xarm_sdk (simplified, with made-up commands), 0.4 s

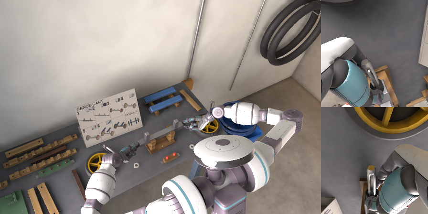R 607 -251 113, 49 86 -15, -26 -2 -97, 9, tips 22 37 153, 23 77 155, 9 55 79. L 608 137 111, 27 -96 -2, 0 -2 100, 10, tips 22 -36 153, 24 -78 155, 9 -56 78. Base. Camera -267 619 1758, 51 -37 -77, -51 -86 8
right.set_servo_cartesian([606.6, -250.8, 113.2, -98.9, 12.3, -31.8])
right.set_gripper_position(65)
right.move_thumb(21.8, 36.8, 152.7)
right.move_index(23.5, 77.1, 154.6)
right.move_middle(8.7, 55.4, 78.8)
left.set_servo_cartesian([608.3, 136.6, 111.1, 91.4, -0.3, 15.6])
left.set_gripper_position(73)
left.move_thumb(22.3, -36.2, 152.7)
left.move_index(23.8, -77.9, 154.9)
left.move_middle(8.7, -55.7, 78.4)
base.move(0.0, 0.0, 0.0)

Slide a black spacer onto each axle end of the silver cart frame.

right.set_servo_cartesian([606.7, -250.8, 113.1, -98.8, 12.3, -31.8])
right.set_gripper_position(85)
right.move_thumb(21.9, 34.7, 152.9)
right.move_index(23.5, 78.3, 154.7)
right.move_middle(8.7, 55.5, 78.7)
left.set_servo_cartesian([608.3, 136.8, 111.0, 91.4, -0.3, 15.6])
left.set_gripper_position(90)
left.move_thumb(22.3, -34.2, 152.8)
left.move_index(23.4, -79.8, 155.1)
left.move_middle(8.7, -55.8, 78.3)
base.move(0.0, 0.1, 0.0)
